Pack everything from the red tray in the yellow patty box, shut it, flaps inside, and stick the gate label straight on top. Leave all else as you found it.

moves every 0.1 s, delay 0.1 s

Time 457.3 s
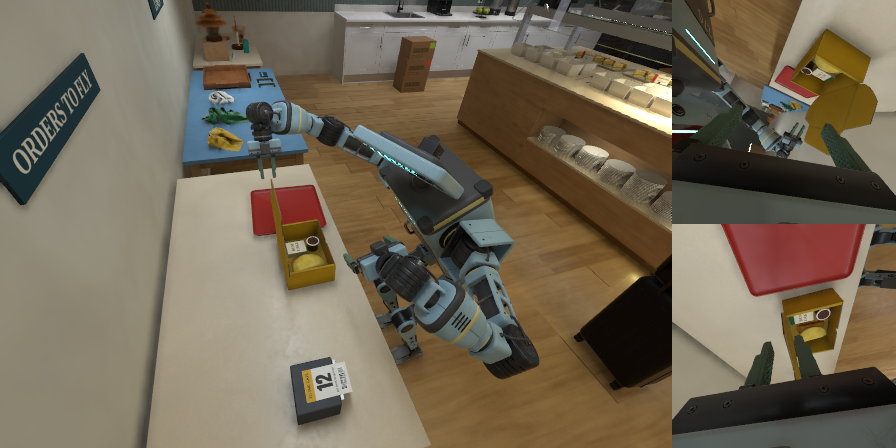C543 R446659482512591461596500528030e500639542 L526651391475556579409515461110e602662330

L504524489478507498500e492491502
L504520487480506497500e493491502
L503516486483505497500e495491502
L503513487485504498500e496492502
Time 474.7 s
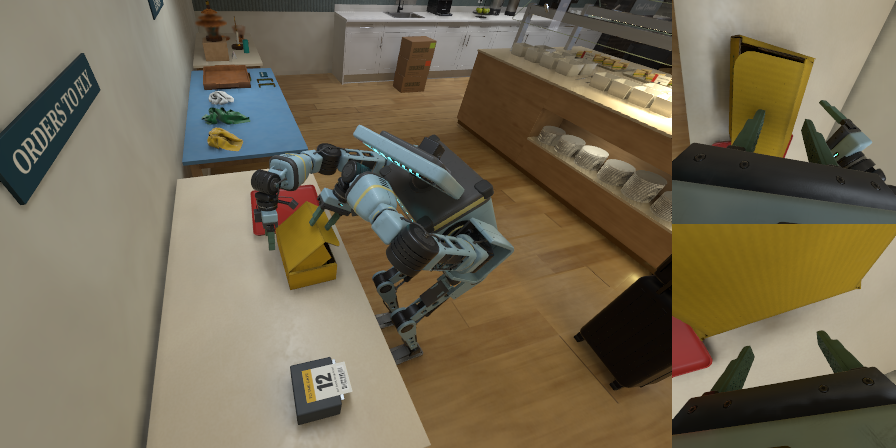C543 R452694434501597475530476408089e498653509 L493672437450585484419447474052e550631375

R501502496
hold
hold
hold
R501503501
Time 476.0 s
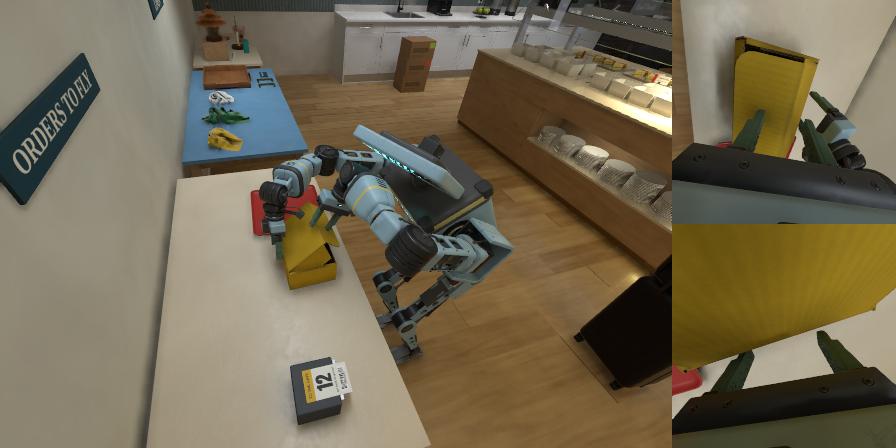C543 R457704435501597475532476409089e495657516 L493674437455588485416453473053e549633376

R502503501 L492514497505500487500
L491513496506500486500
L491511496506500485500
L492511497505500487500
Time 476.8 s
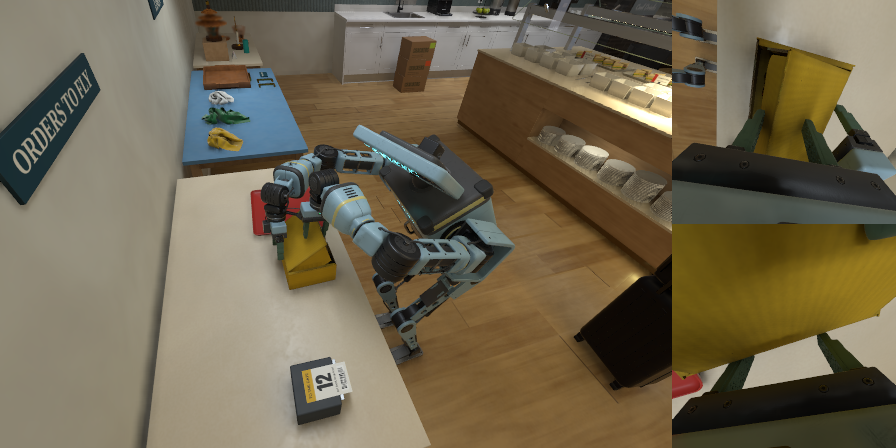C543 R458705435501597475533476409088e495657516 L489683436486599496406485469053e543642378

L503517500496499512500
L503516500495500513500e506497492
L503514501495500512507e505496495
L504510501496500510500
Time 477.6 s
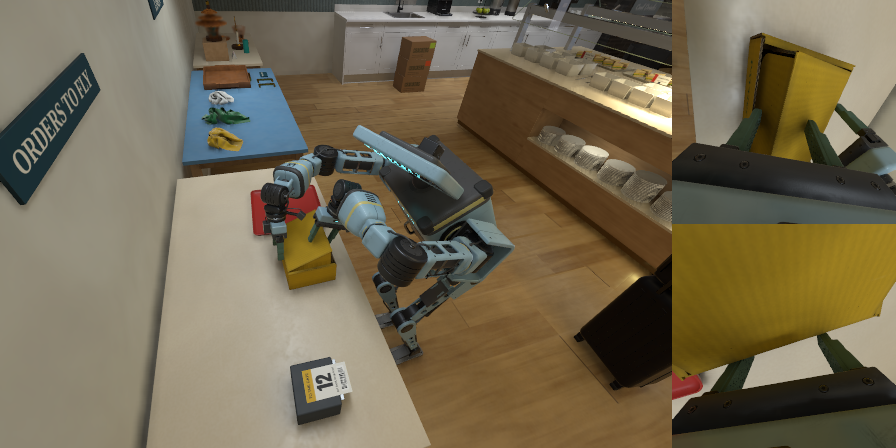C543 R458705435501597475532476409089e495658516 L494690438461591487413459471060e546639375

R500500500500500500500 L512493512503500492500
L509495510502500493500
L506497506502500496500
L503499503501500498500
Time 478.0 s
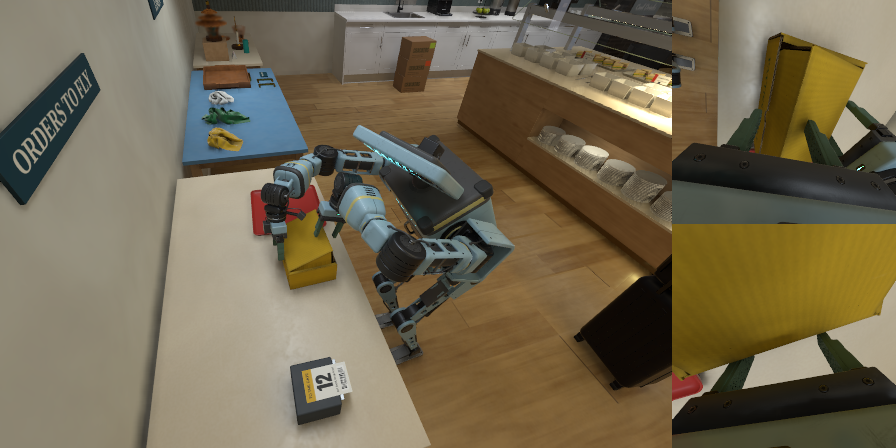C543 R458705435501597475532476409089e495658516 L498687442471595490410469470060e545639377

L501500501
hold
hold
L501503501
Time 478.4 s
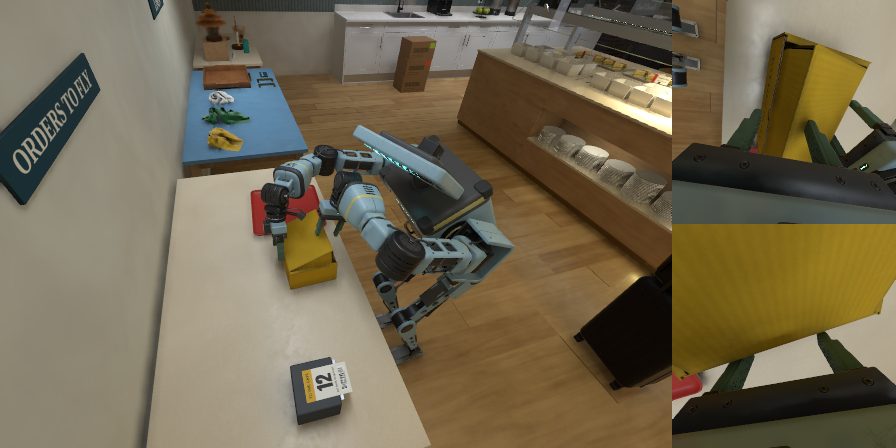C543 R458705435501597475532476409089e495658516 L499687442472595491409470470060e545639377

L502506502
L503511503
L504514504
L505518504
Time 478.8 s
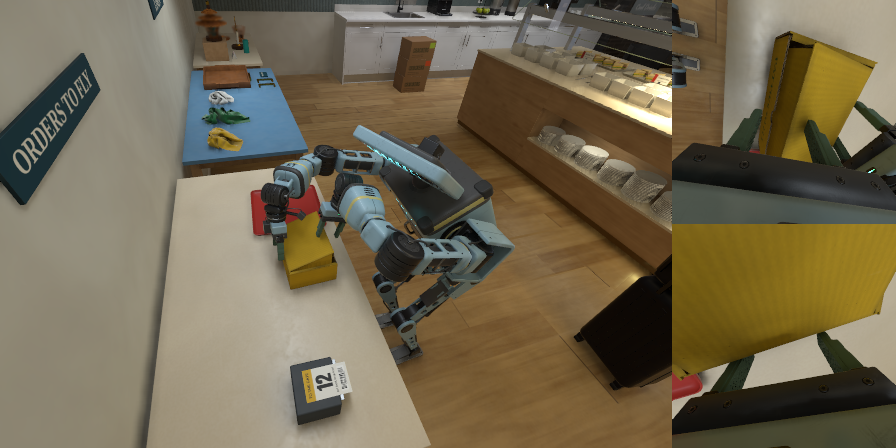C543 R458705435501597475532476409089e495658516 L500691443471595491410470470061e544640377

L504520503
L503519501
L502516501
L501512500e499502500
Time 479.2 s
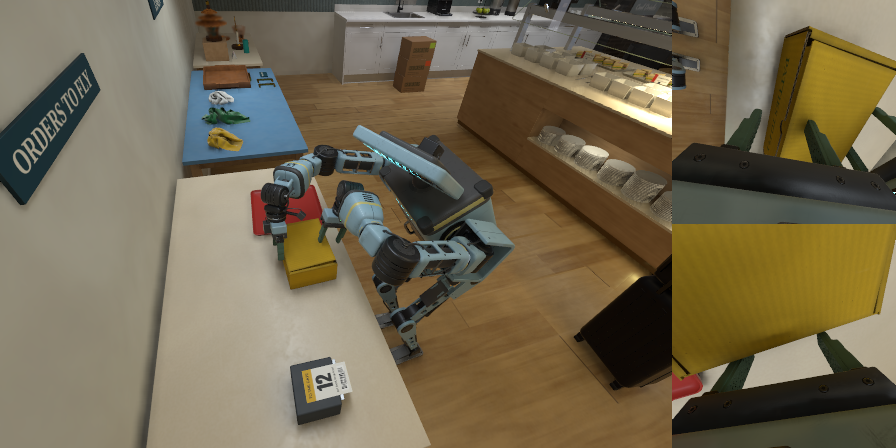C543 R458705435501597475532476409089e495658516 L501699444471595491409470470060e543644377

L501508500
L500505500
L500504500
hold
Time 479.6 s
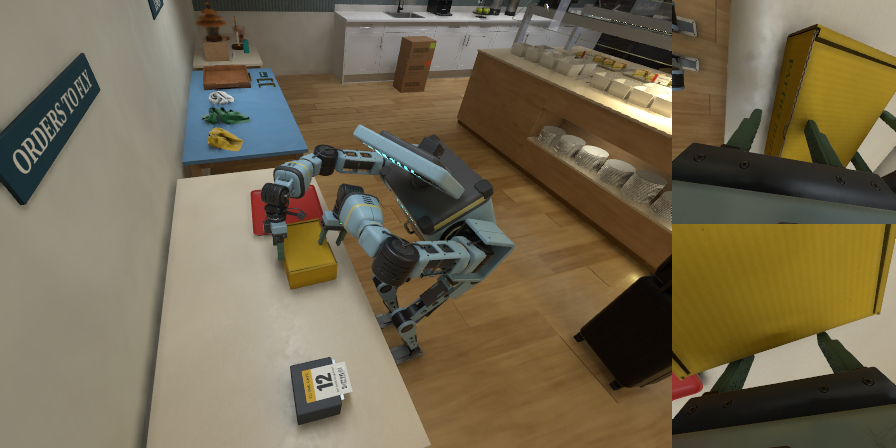C543 R458705435501597475532476409089e495658516 L502701444471595491410469470061e543644377

hold
L500499500
L501495499
L502488496
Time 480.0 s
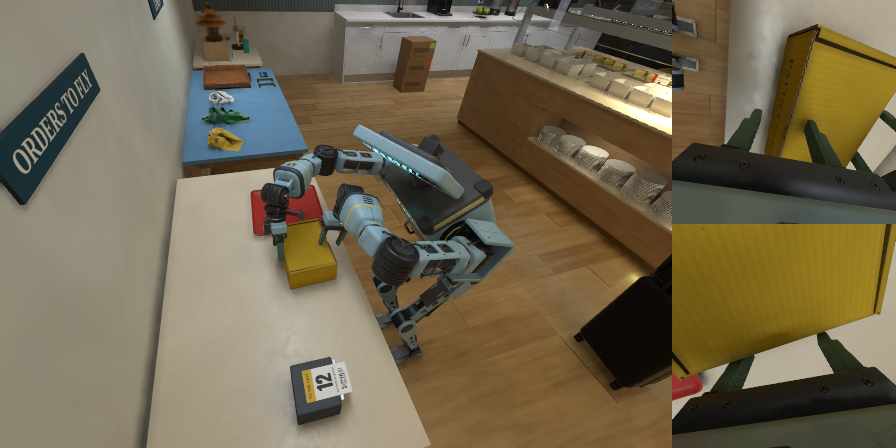C543 R458705435501597475532476409089e495658516 L502700444471595491409470470060e543643377

L504482490500500501500
L507482479499500503500
L508486467499500504500
L509491456498501506500
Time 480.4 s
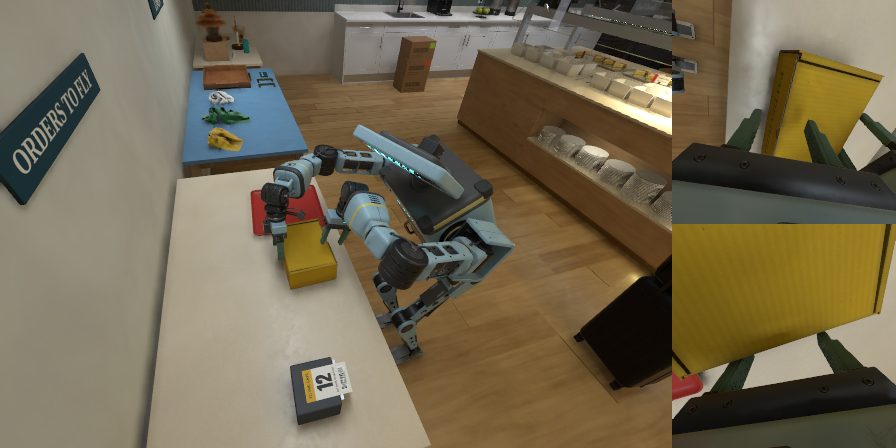C543 R458705435501597475532476409089e495658516 L504693435468594490411466470060e549641369

L511495449497501507500
L512497447497501507500e540504459
L512498447498501507500e544507461
L511497447498501506500e547512462
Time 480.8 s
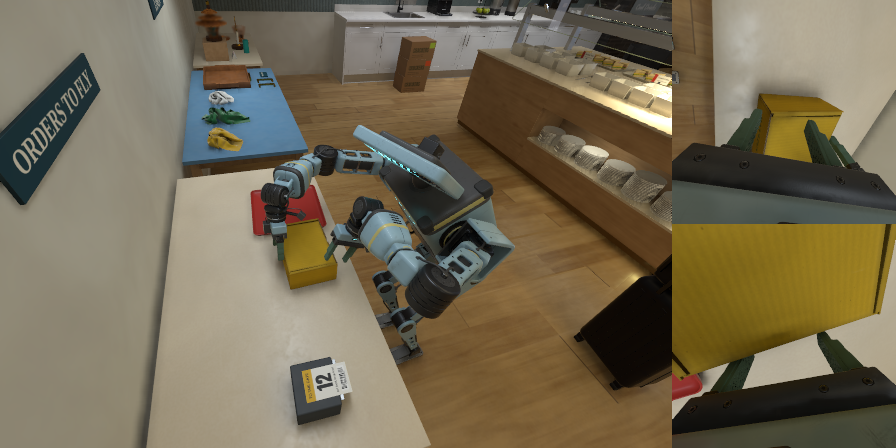C543 R458705435501597475532476409089e495658516 L508691412457590488414456473060e565643350

L511497446497501506500e549513467
L512497447497501507500
L512497448498501507493
L512498447498501507500
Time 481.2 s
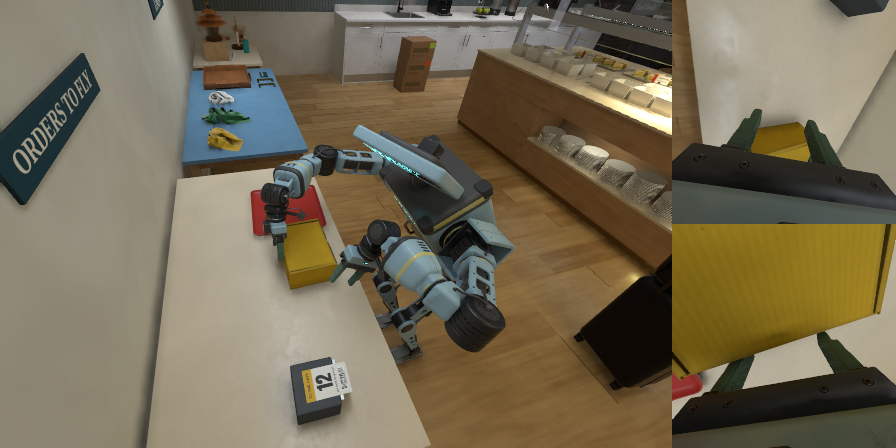C543 R458705435501597475532476409089e495658516 L513690388448584486419446476058e588651335

L512499447497501507488
L511501447497501507500
L511504447497501508494
L512506447497501508500
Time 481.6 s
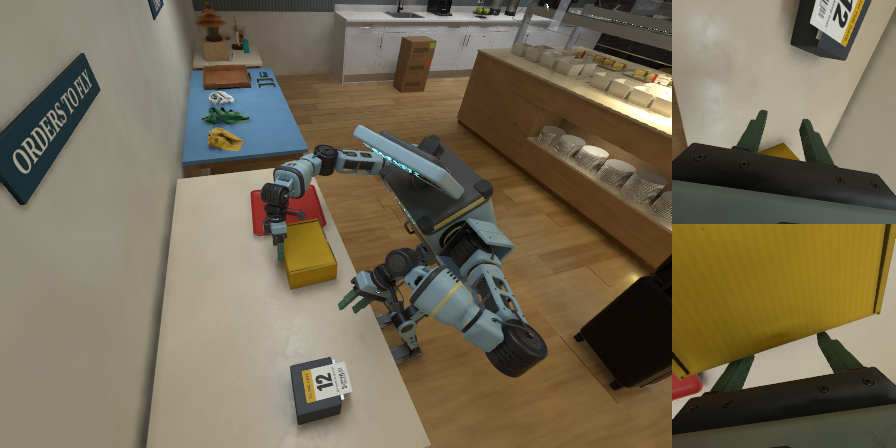C543 R458705435501597475532476409089e495658516 L517691365438577485426436480040e612662329

L512507448497501508493
L511506448497501509500
L511506448497501508500
L511506453497501507500
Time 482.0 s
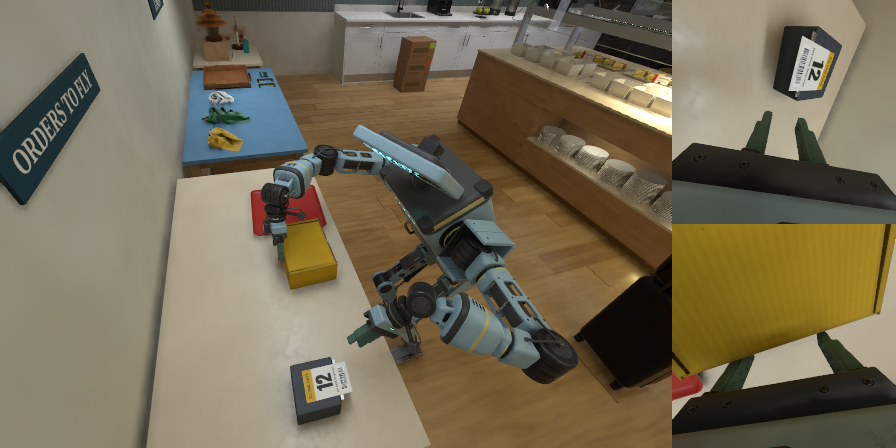C543 R458705435501597475532476409089e495658516 L521693341428568483434426484033e633671331

Re499500500 L509505461498501506500e525512509
L506503473499501505500
L504502483499500503500
L502501492
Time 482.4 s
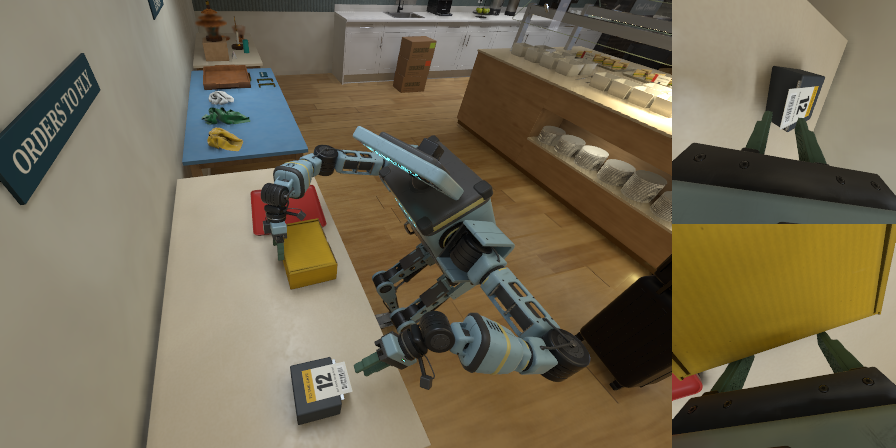C543 R458705435501597475532476409089e495658516 L524695328423562483440421486033e641674333

hold
hold
L497502500
L494504500500500500495
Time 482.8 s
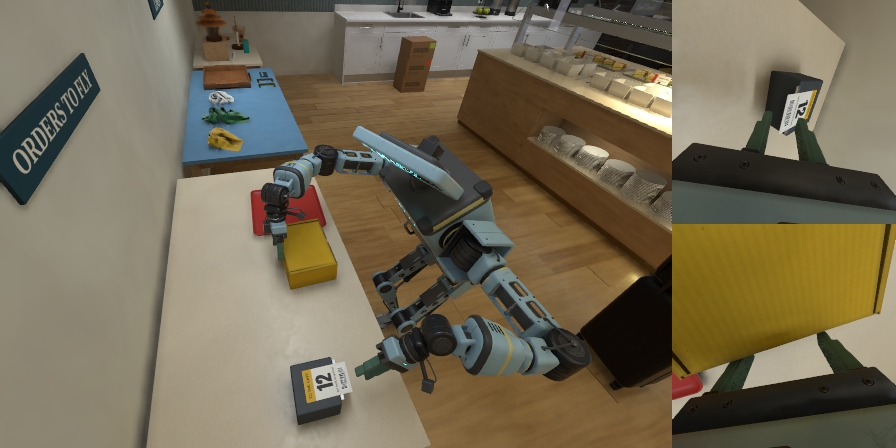C543 R458705435501597475532476409089e495658516 L523695328423562482440421486033e641674333

L490507500500499500500
L486508501500498501493
L484508500
L484506500500500500492
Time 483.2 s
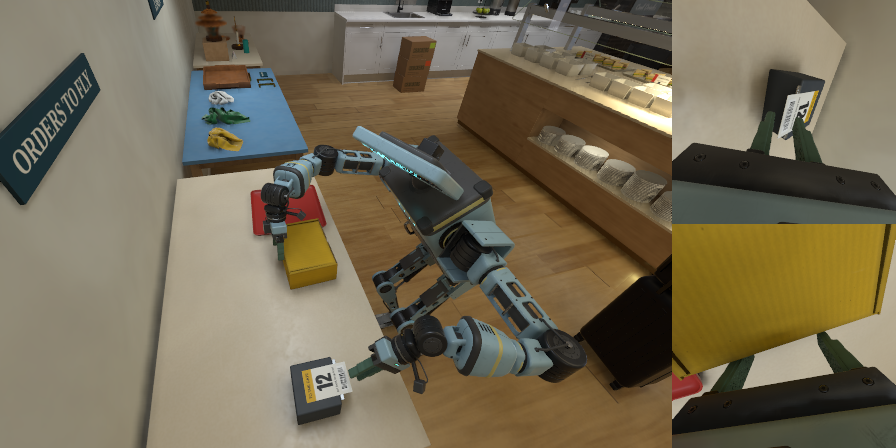C543 R458705435501597475532476409089e495658516 L518699328423561481441421485026e636673332

L486501499
L489497499
L492494499
L491492498
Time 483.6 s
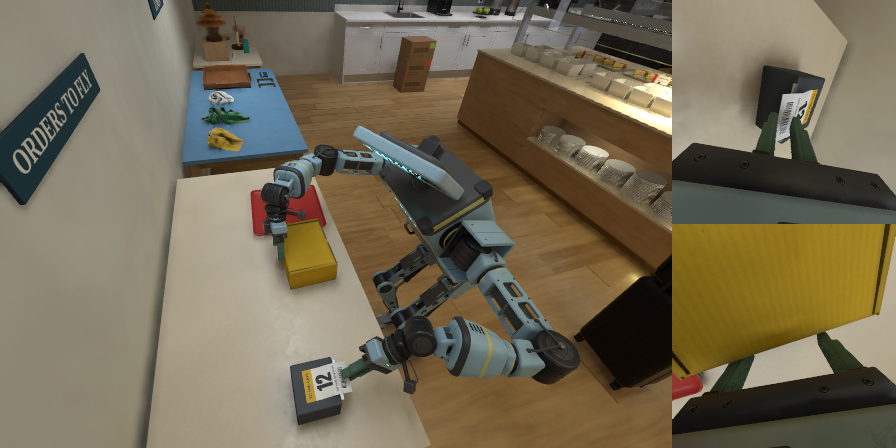C543 R458705435501597475532476409089e495658516 L513698328423561481441421485018e631672330

L495494499
L499495499
hold
hold
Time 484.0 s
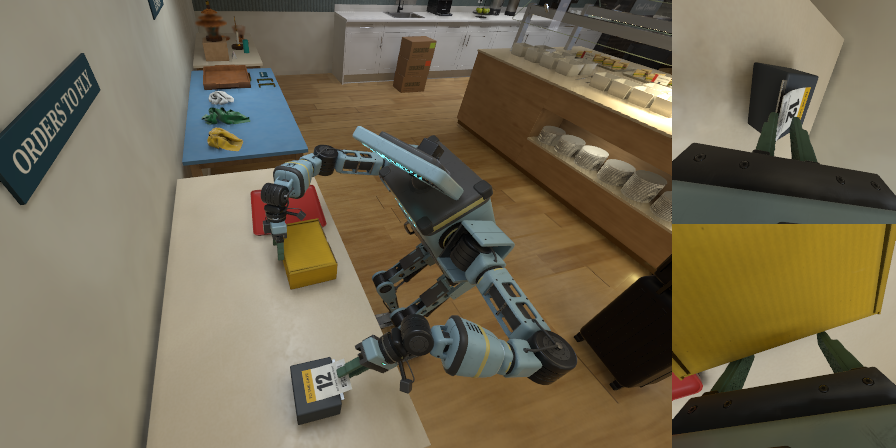C543 R458705435501597475532476409089e495658516 L512696327423561481441421485018e630671330

L500500500500499500492
hold
L500500500500500500494
L500500500500500500496
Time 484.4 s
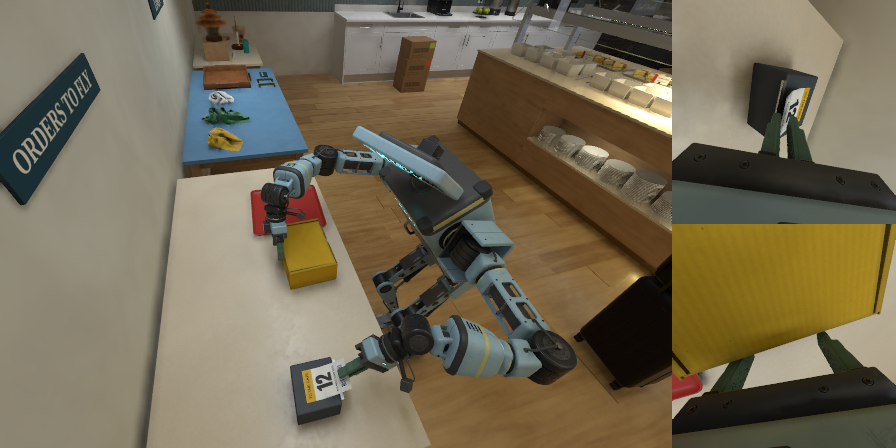C543 R458705435501597475532476409089e495658516 L512696327423561481441421485008e629671330

L500500500500500500497
L500500500500500500497
hold
hold
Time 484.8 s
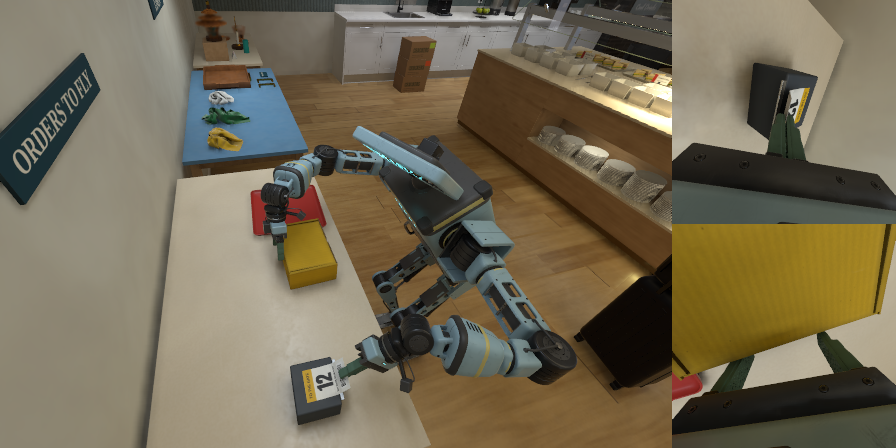C543 R458705435501597475532476409089e495658516 L512696327423561481441421485000e629671330

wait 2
L500498500
L500494500
L500488500
L499483500
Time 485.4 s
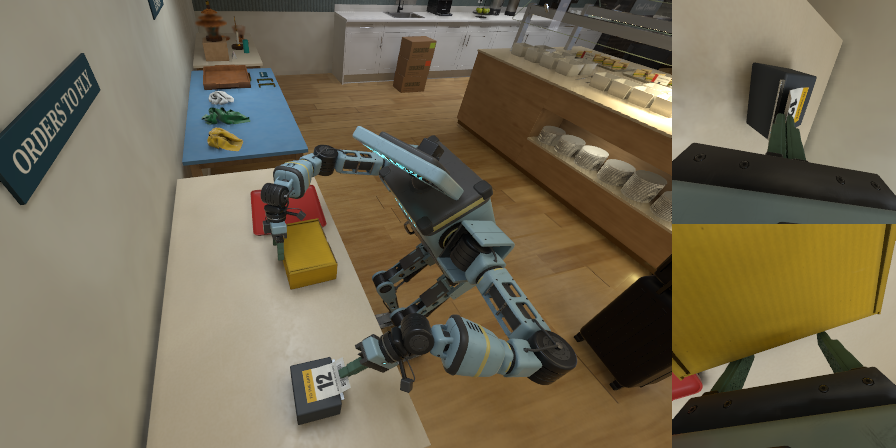C543 R458705435501597475532476409089e495658516 L512694327423561481441421485000e629671330

L498478500
L496474501e492492499
L495474506e490490498
L494477513e489491499
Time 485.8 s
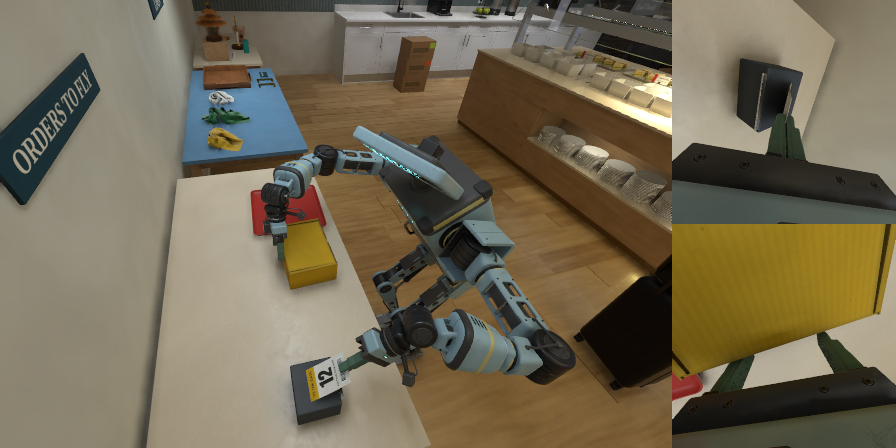C543 R458705435501597475532476409089e495657516 L510683328423561481441421485000e626668330

L492484525e486492499
L490488536e483491498
L489492545e480489498
L488494550e473486499
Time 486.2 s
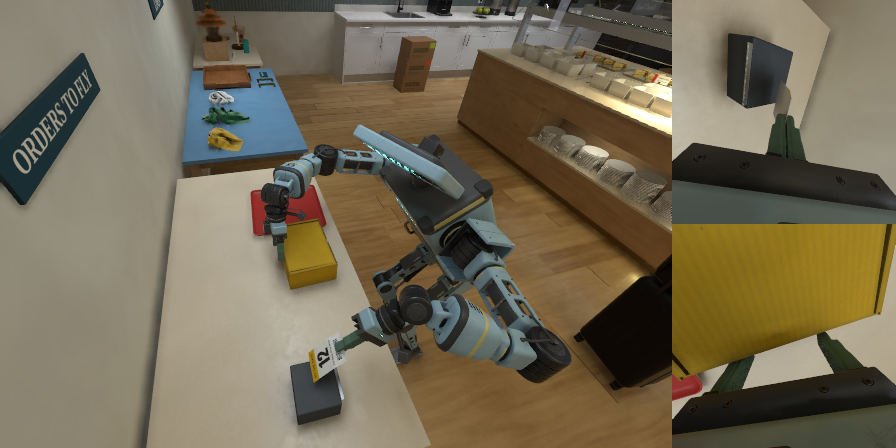C543 R458705435501597475532476409089e495657516 L507677340423561481441421485000e618664329

L488495552e470484500
L488496553e466482502
L488498552
L488498552500499500500
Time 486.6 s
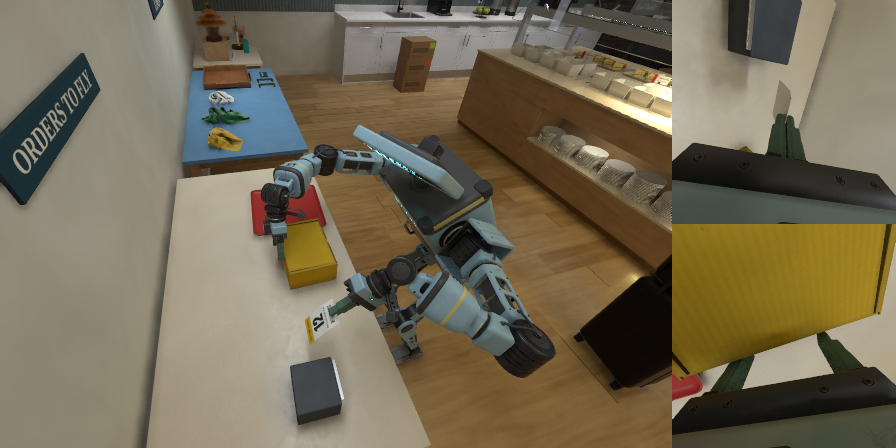C543 R458705435501597475532476409089e495657516 L503675364423561480441421485000e603656331

L489500552500498500500
L488500552500498500500e452478516
L488500552501498500500e451478521
L489500551500498501500e452478526
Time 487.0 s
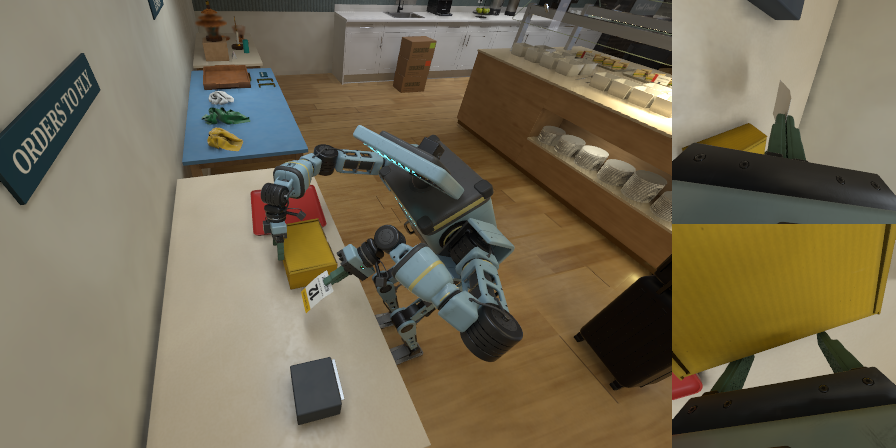C543 R458705435501597475532476409089e495657516 L499675387424562478441421483000e582647338

L488501551500497500500
L486501551
L484501551501499500500
L482501550e459488541
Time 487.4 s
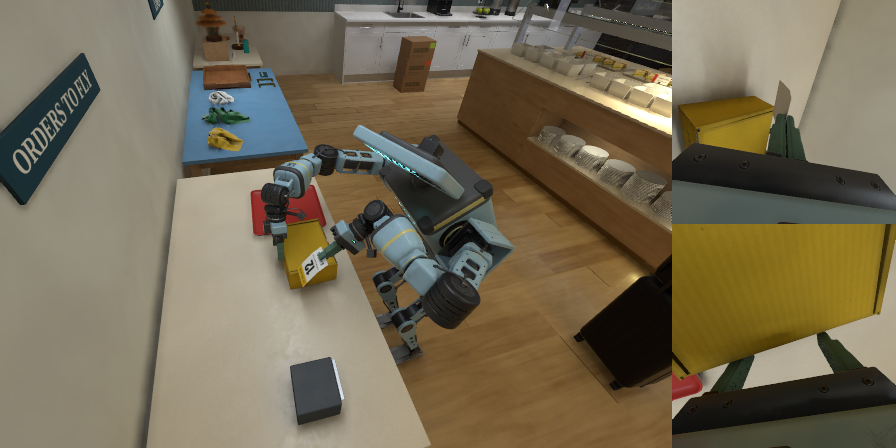C543 R458705435501597475532476409089e495657516 L494675409425562475441421481000e562640354

L481502550
L481502548
L482502544
L484501537
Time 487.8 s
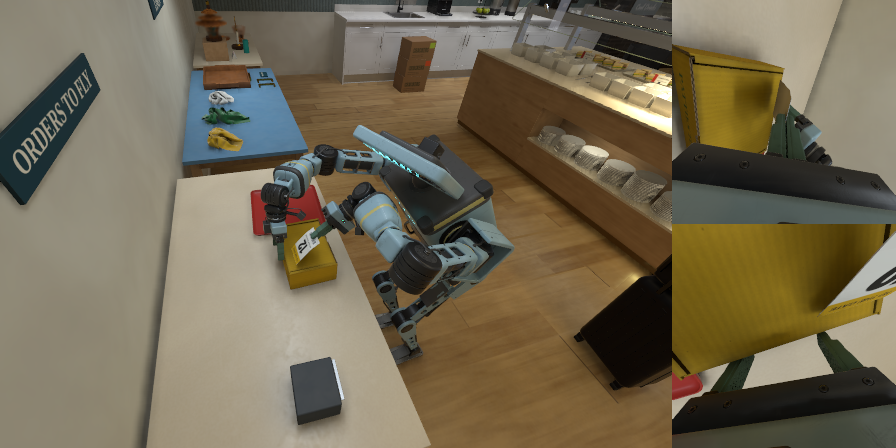C543 R458705435501597475532476409089e495657516 L486676431425561475442421480000e547637374

L489500526
L494500516
L497500507
L499500502
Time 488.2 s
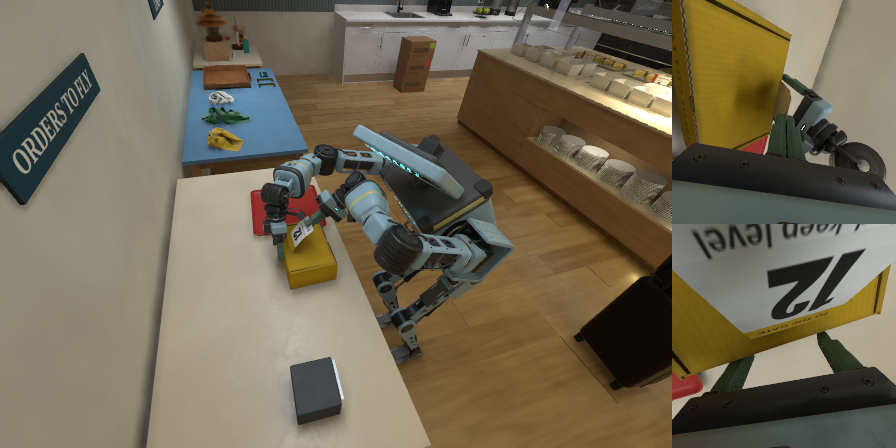C543 R458705435501597475532476409089e495657516 L482676442425561475442421481000e543637382

hold
hold
L500502500
L501504499
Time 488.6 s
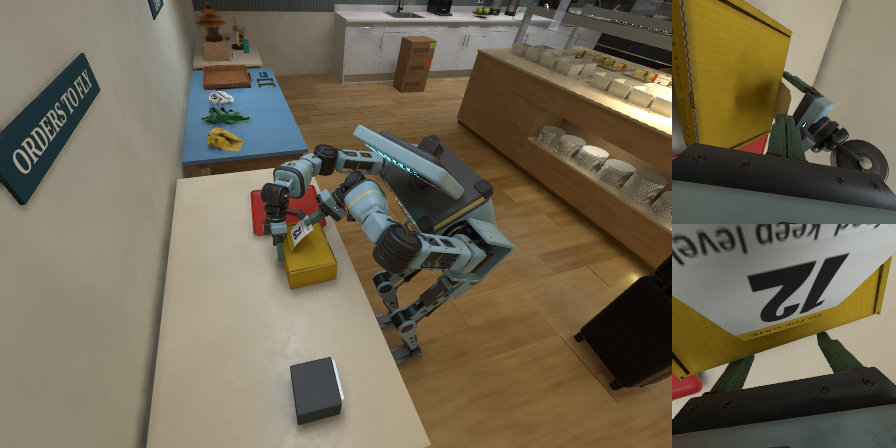C543 R458705435501597475532476409089e495657516 L482676442425561475442421481000e543638382

L503508500
L505511500
L507514501
L509515502e498502503
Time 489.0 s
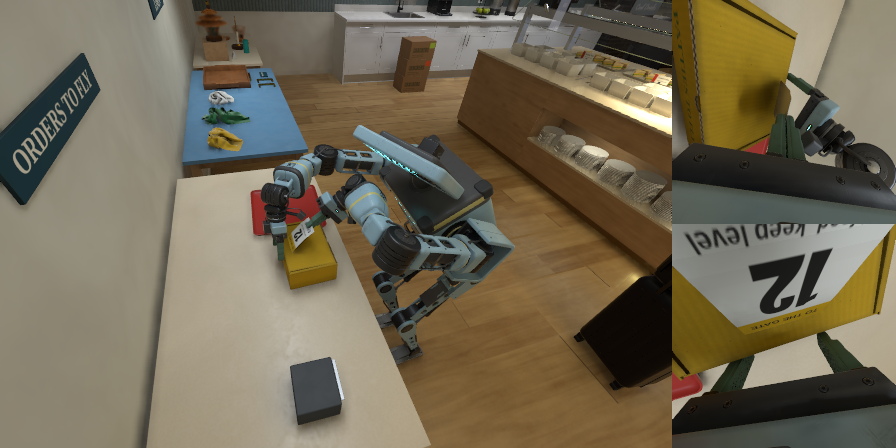C543 R458705435501597475532476409089e495657516 L484680442425561475442421481000e543639381

L510515503
L510515504
L508516503
L507516503
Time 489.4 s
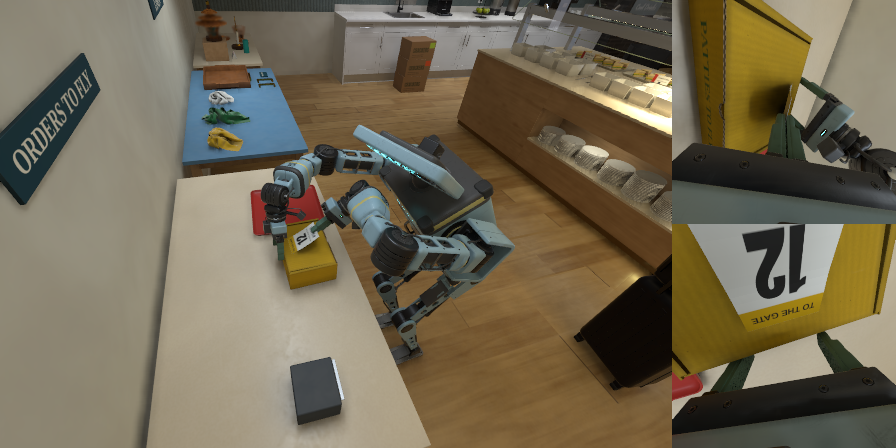C543 R458705435501597475532476409089e495657516 L488687443425561475442421481000e541641382

L506515502
L505513501
L503509501
L502506501
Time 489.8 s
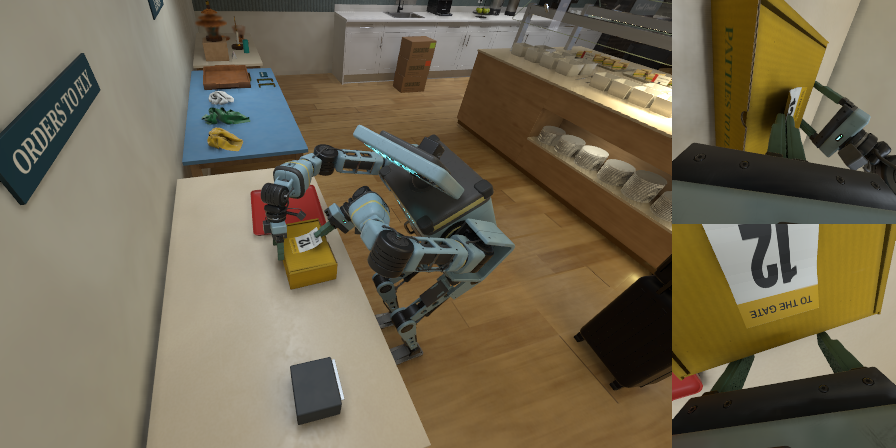C543 R458705435501597475532476409089e495657516 L490693444425561475442421481000e540644383

hold
hold
hold
L500499500500500499510
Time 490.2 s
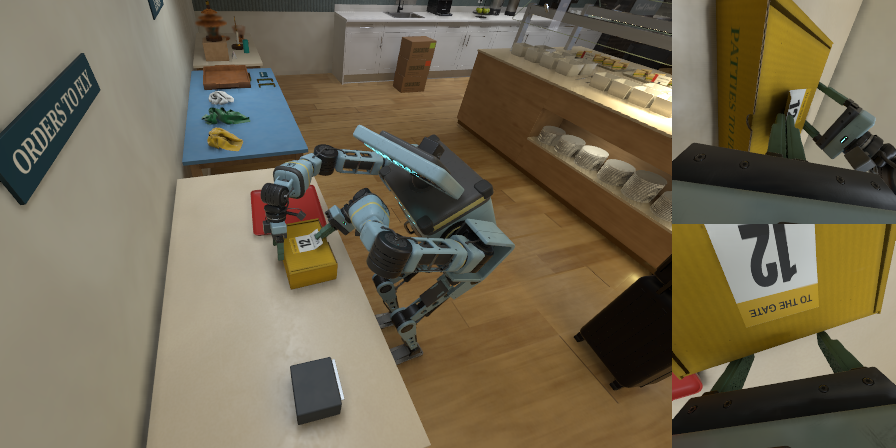C543 R458705435501597475532476409089e495657516 L491694444425561475442421481000e540644383

L499499500500500499514
L498498500
L497497499
hold
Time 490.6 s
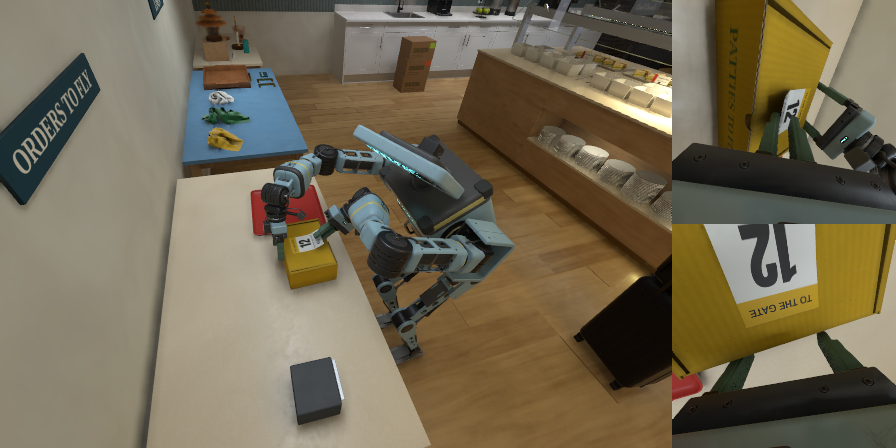C543 R458705435501597475532476409089e495657516 L490693444425562475441421481014e540644383

L498499500
L499499500
hold
L504499501
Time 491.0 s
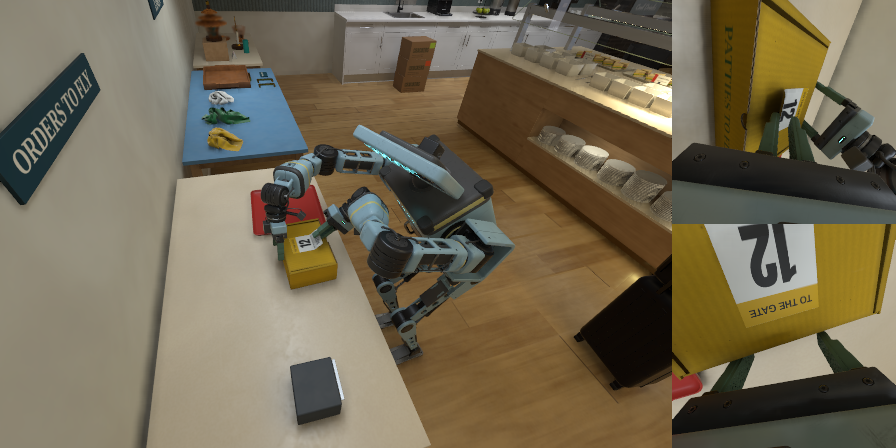C543 R458705435501597475532476409089e495657516 L490693444425562475441421481014e540644383

L508499503
L513498505
L515497505500500500486
L509498503
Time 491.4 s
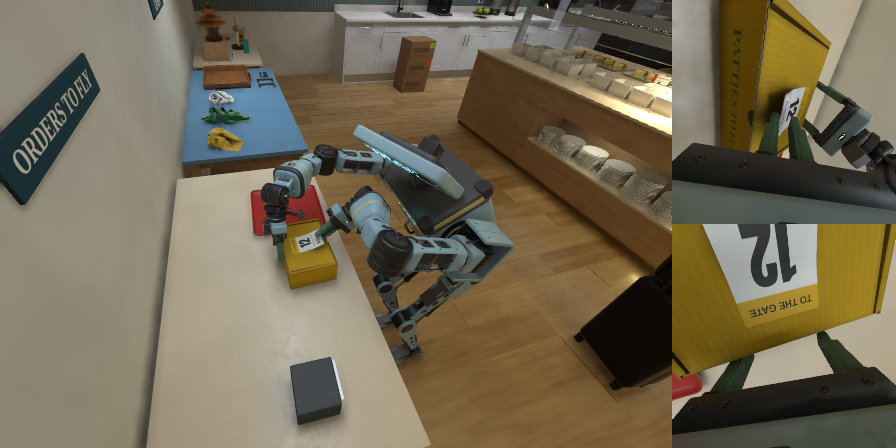C543 R458705435501597475532476409089e495657516 L494692445425562475441421481014e540643384

L501500500
L493504498
L489507496
L490509496
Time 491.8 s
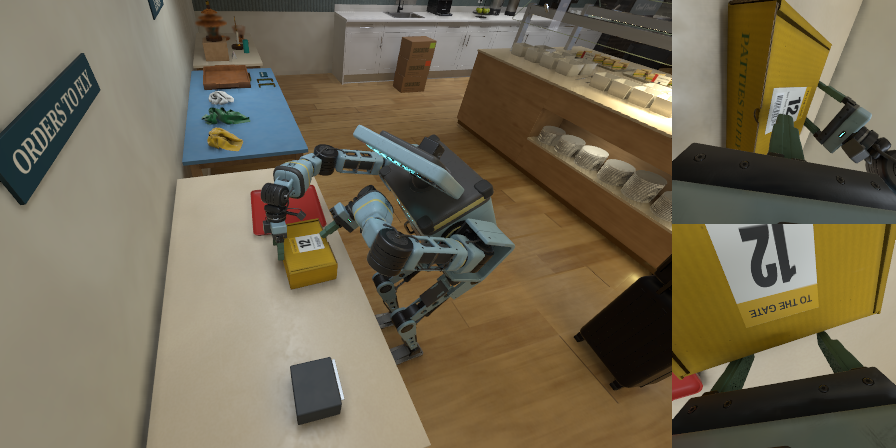C543 R458705435501597475532476409089e495657516 L493693445425562475441421481000e540644384

L493510497
L497507499
L499504500
L498502500
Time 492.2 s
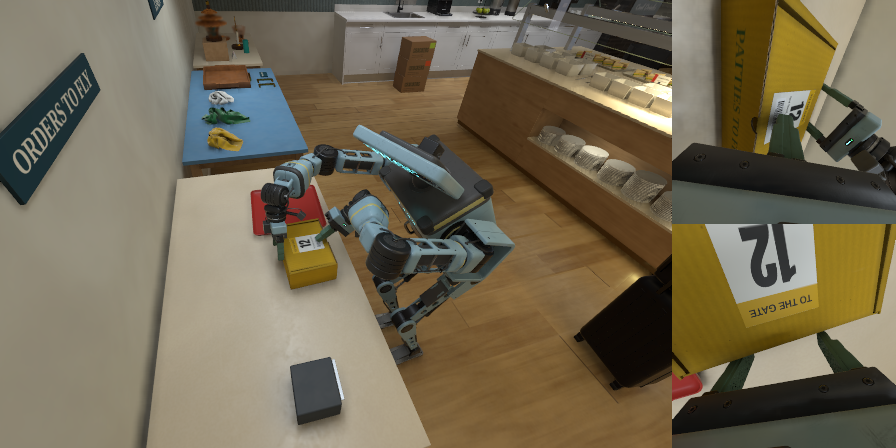C543 R458705435501597475532476409089e495657516 L491696444425562475441421481000e539646383

L495501498
L490501496
L486501494e501500499
L482501493e501500498
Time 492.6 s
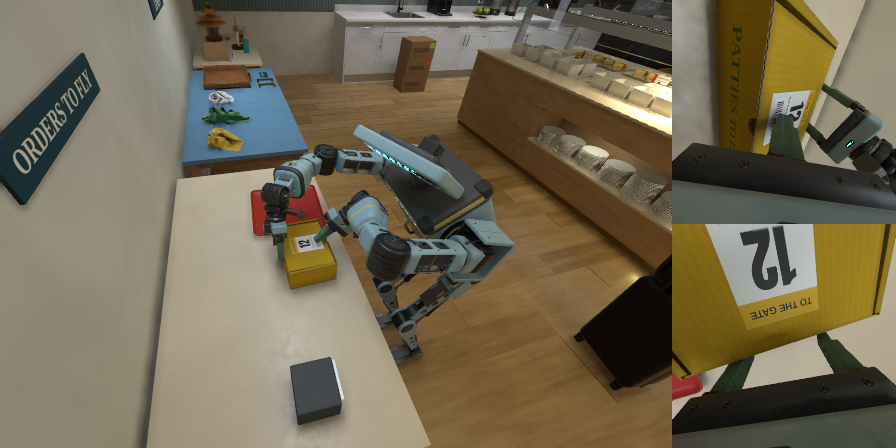C543 R458705435501597475532476409089e495657516 L488696443425562475441421481000e539646383

L479501492e501502496
L478501492e500504497
L478502492e500503498
L479502491
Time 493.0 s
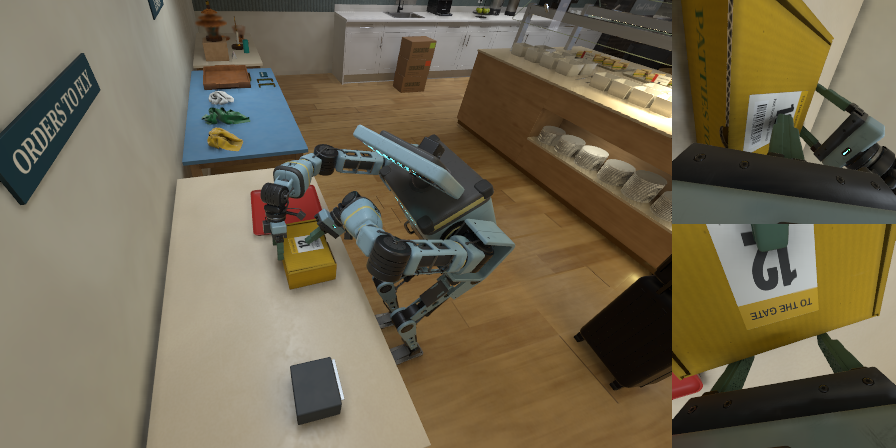C543 R458705435501597475532476409089e495657516 L479696440425562475441421481000e539647382

L479502491
L480502492
L483503493
L486503495
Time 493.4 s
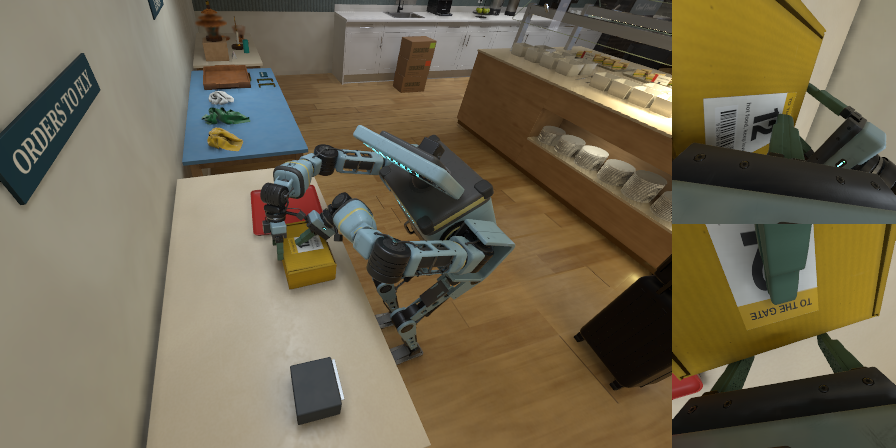C543 R458705435501597475532476408089e495657516 L472696438425562475441422481000e539648381

L490503496
hold
hold
hold
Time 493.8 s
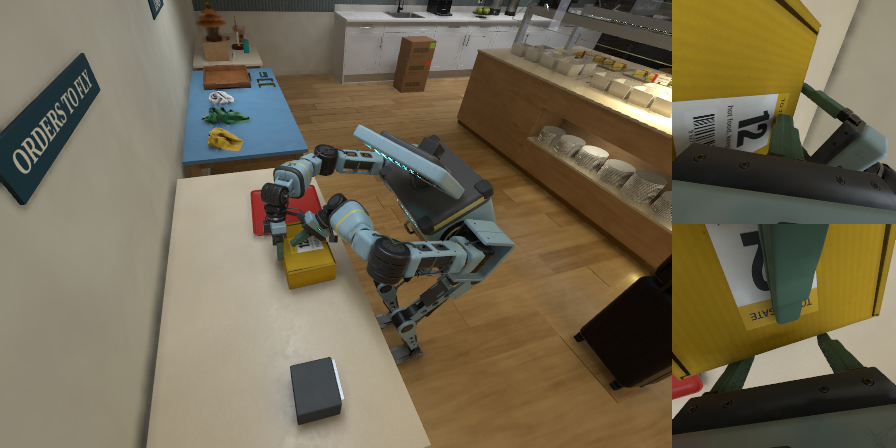C543 R458705435501597475532476408089e495657516 L469696437425562476441421481000e539648381

hold
L498500499
L500497499500500500510
R500498499 L503490498
R497495499 L509484498500500499524
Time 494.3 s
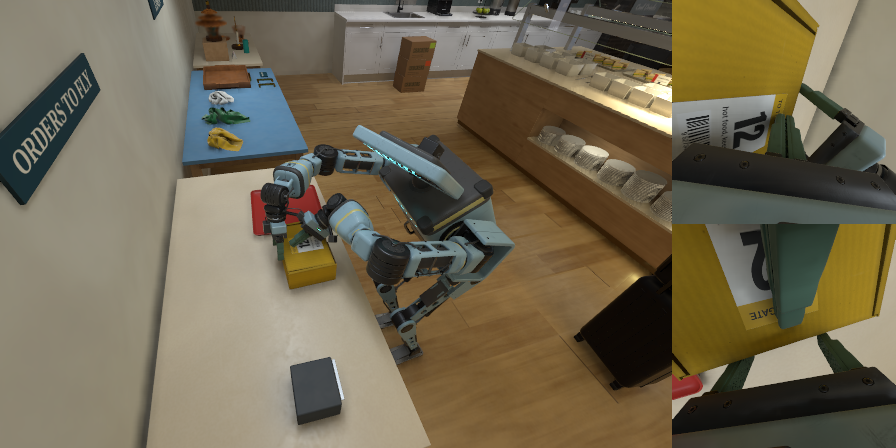C543 R458705435501597475532476409089e495657516 L469694436425562475441421481010e540647380

R494489502 L518480492501500498500
R491484506 L524479485501500496514
R487476512 L530479478502500494500
R486469519 L535480473503500493514
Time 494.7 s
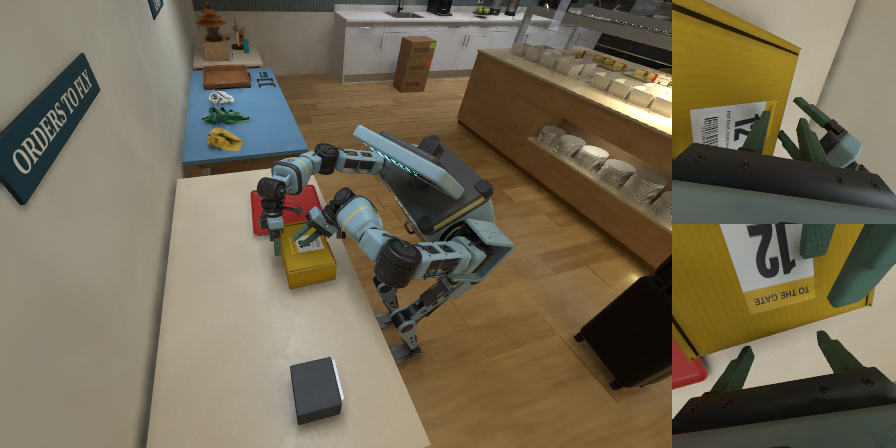C543 R454698438502597475532476409089e496654515 L479685430429567477437425479038e546642372

R487467528 L537480471503500492500e531487469
R490468534 L537480471502500492515
R492471540 L538480471502500492500
R494475543 L537481471503499492500
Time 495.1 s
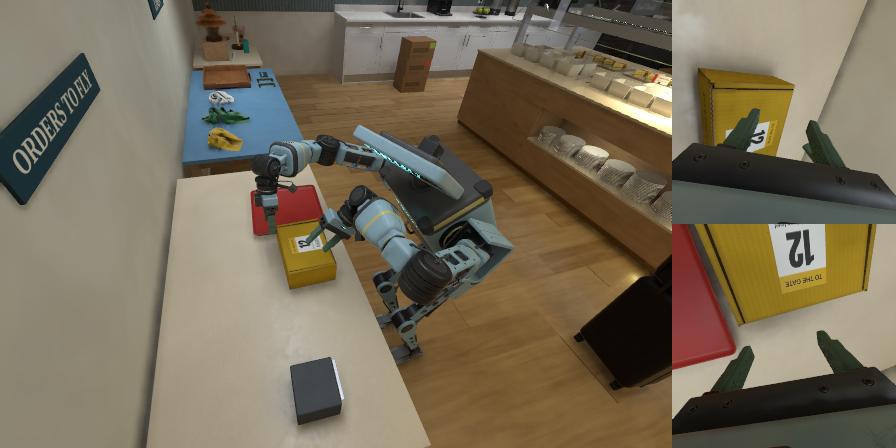C543 R450683452501597475532476409089e496648525 L495676416437575480429434477066e560638357

R496478545 L533483474502499493500
R498479546 L528485478502500494500
R498482543 L521489484501500495500
R498485536 L513493490501500496500
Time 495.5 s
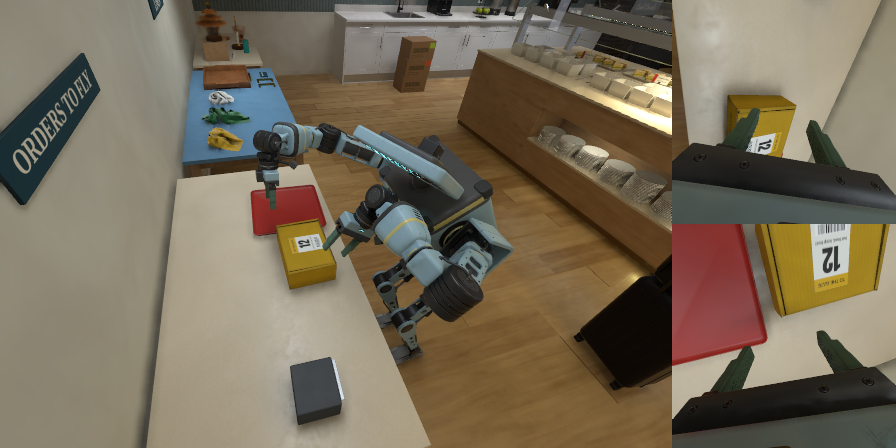C543 R449674472501597474532476409089e497645541 L507670406444581482423441475066e571637348

R498490525e504492517 L505497495
R499493515e503494510
R500497507
hold
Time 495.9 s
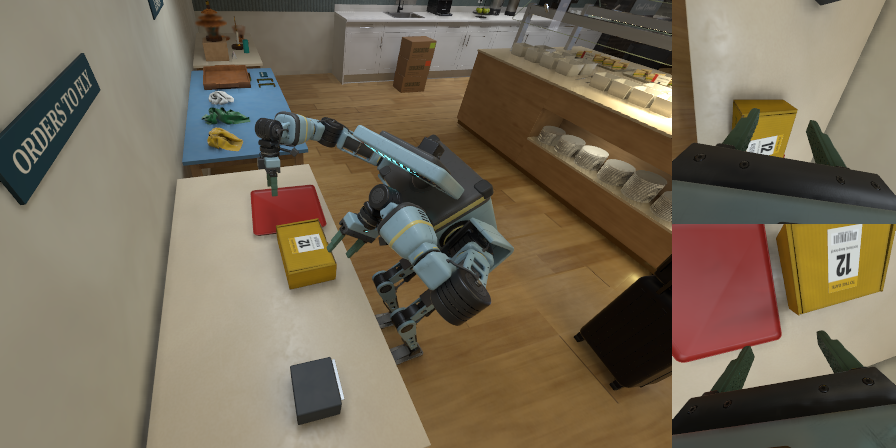C543 R449671480501597475532476409089e499643547 L509669405446582482422443475066e573637347

hold
hold
hold
hold
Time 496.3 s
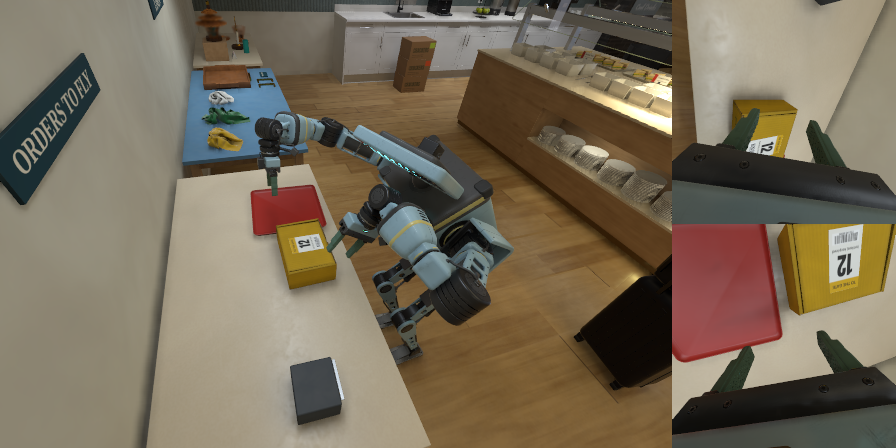C543 R449671480501597475532476409089e499643547 L509669405446582482422443475066e573637348

hold
hold
hold
hold
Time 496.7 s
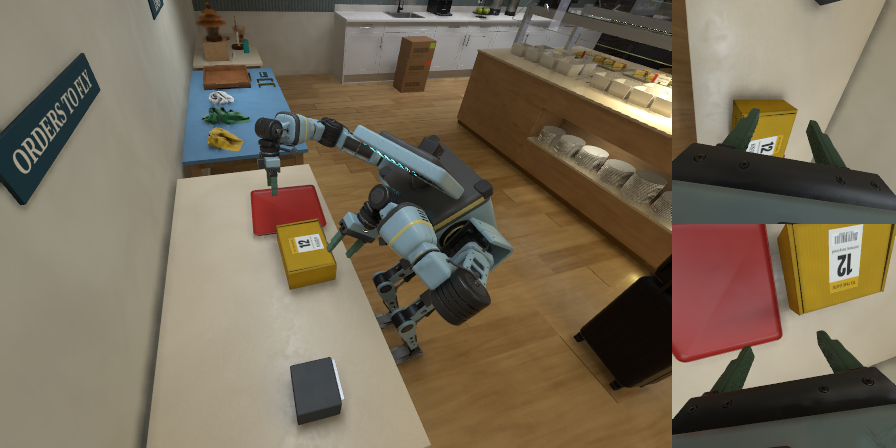C543 R449671480501597475532476409089e499643547 L509669405446582482422443475066e573637348

done
